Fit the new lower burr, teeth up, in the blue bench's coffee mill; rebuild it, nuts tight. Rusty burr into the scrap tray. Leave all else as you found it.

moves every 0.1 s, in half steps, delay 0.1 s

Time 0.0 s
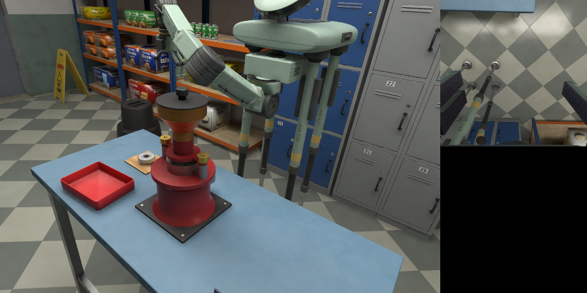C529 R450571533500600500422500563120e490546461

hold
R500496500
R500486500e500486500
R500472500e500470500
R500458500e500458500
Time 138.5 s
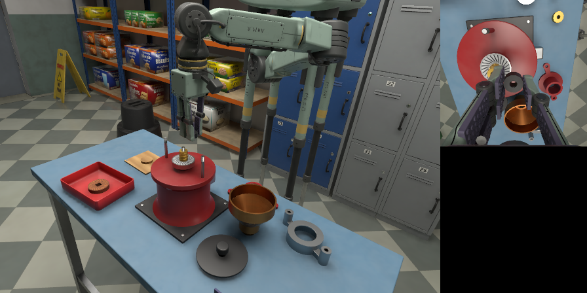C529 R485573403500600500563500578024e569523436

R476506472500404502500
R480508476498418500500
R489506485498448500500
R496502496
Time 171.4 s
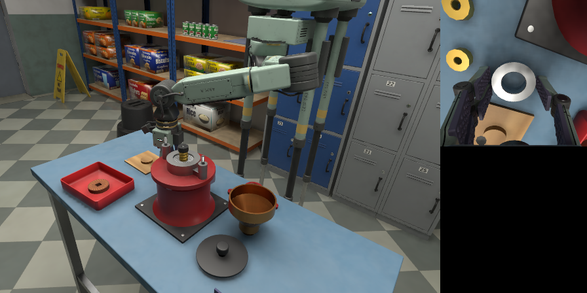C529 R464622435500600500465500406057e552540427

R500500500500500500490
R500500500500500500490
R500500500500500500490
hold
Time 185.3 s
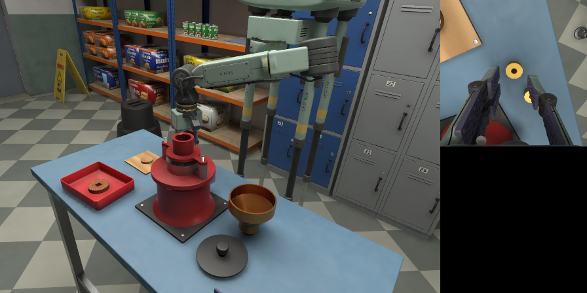C529 R477615449500600500588500547037e564531431

R500508500500498500500
hold
hold
hold
R500516498
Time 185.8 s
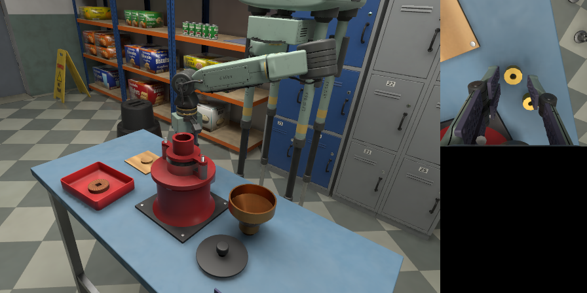C529 R477617449500600500587500549037e563532431

R500532498
R500532500
R500522500
R500512500
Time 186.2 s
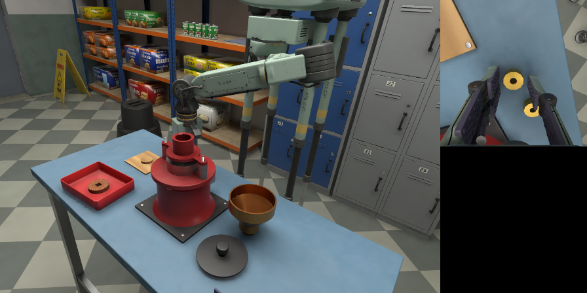C529 R477622449500600500587500549037e562535430

hold
hold
R500500500500502500463
hold
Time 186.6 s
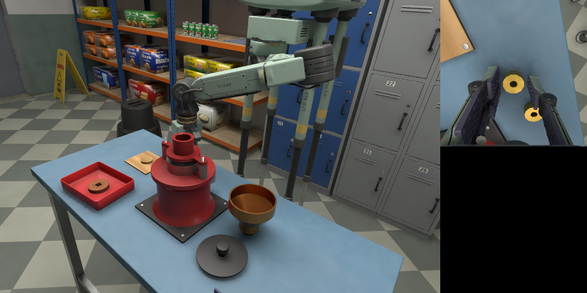C529 R477624449500600500587500549037e562536430

R500500500500500500500
hold
hold
hold
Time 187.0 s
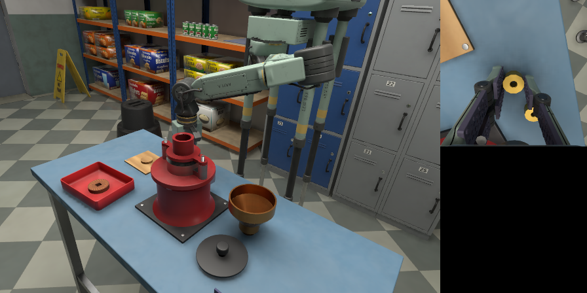C529 R477624449500600500587500549027e562536430

hold
hold
hold
hold
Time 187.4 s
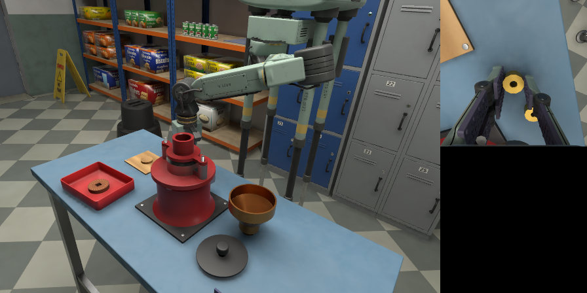C529 R477624449500600500587500549026e562536430

R500492500
R500480498500498500500
R499456492500488500500
R495430482500476500500
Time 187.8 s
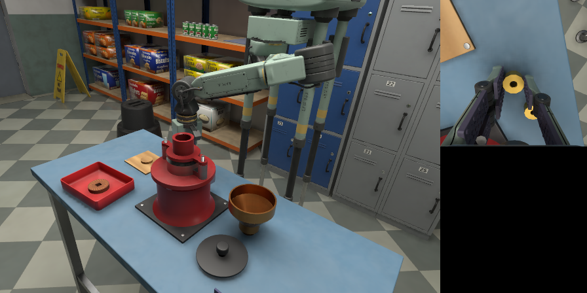C529 R477622449500600500587500549026e562535430

R491414465500466500500e513464513
R488408451500462500500e509470513
R487404441500460500500e506492504
R487404441500460500500e500490504
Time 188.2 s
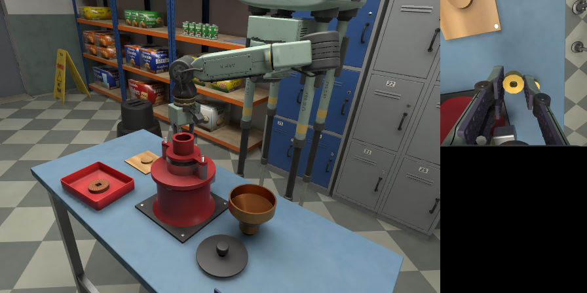C529 R476605442500600500574500567026e565528433

R485402439500458500500e491474507
R485404441500460500500e484478505
R485404437500460500500e478490500
R485412433500460500500e474484502
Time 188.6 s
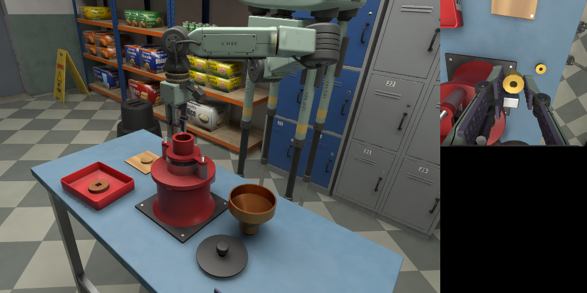C529 R473584429499600500551500586026e564524434

R482420424500460500500
R480436422498462500500
R485474435498468500500
R490508453498476500500
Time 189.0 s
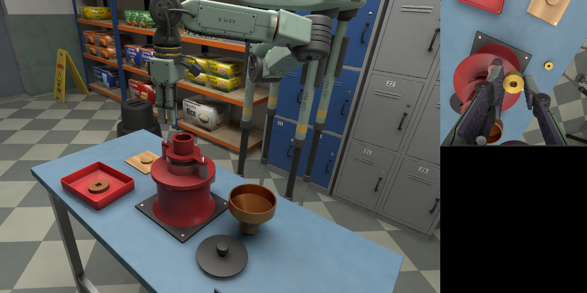C529 R469568414499600501525499597026e557520434

R494534475498488500500
R497544492500496500500
R500532500
hold
